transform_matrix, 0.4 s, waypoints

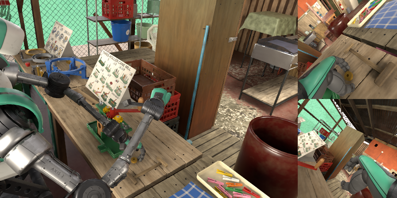R 599 -177 313, 47 39 -79, 61 50 61, 36, tips 15 21 124, 23 72 126, 7 72 125, -10 40 66, -21 39 60. L 508 -155 18, -1 -1 -100, -97 25 0, 46, tips 15 -16 124, 23 -78 126, 7 -77 125, -10 -41 66, -21 -39 60. Base. Camera -6 -839 840, 56 67 -49, 79 -61 8
right matrix: -0.635 0.612 0.470 0.599 0.772 0.503 0.388 -0.177 0.001 0.610 -0.793 0.313; gripper: 0.036; thumb: 0.015 0.021 0.124; index: 0.023 0.072 0.126; middle: 0.007 0.072 0.125; ring: -0.010 0.040 0.066; little: -0.021 0.039 0.060
left matrix: -0.248 -0.969 -0.006 0.508 -0.969 0.248 -0.014 -0.155 0.015 0.002 -1.000 0.018; gripper: 0.046; thumb: 0.015 -0.016 0.124; index: 0.023 -0.078 0.126; middle: 0.007 -0.077 0.125; ring: -0.010 -0.041 0.066; little: -0.021 -0.039 0.060
base: 0.000 0.000 0.000

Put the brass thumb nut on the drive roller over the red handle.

right matrix: -0.635 0.612 0.470 0.599 0.772 0.503 0.389 -0.177 0.002 0.610 -0.792 0.313; thumb: 0.015 0.022 0.124; middle: 0.007 0.073 0.125; ring: -0.010 0.040 0.065; little: -0.022 0.039 0.059
left matrix: -0.247 -0.969 -0.006 0.508 -0.969 0.247 -0.015 -0.155 0.016 0.002 -1.000 0.019; gripper: 0.036; thumb: 0.015 -0.022 0.124; index: 0.023 -0.072 0.126; middle: 0.007 -0.072 0.125; ring: -0.010 -0.040 0.065; little: -0.021 -0.039 0.059
